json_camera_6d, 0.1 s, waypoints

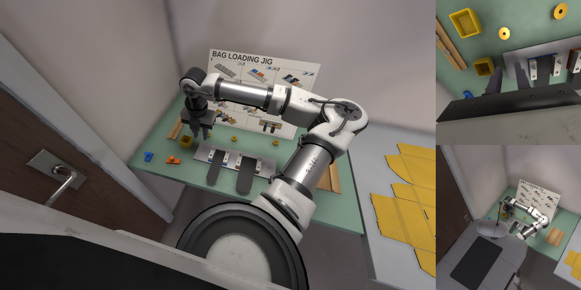R -66 -37 621, 0 60 80, 96 23 -17, 28. Base. Camera 1375, 0 -59 -81
{"arm": {"position": [-0.066, -0.037, 0.621], "rotation": [0.287, -0.767, 0.574, 0.958, 0.232, -0.168], "gripper": 0.028}, "base": [0.000, 0.000, 0.000]}

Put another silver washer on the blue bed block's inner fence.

{"arm": {"position": [-0.093, -0.054, 0.633], "rotation": [0.286, -0.768, 0.574, 0.958, 0.233, -0.167], "gripper": 0.028}, "base": [0.000, 0.000, 0.000]}
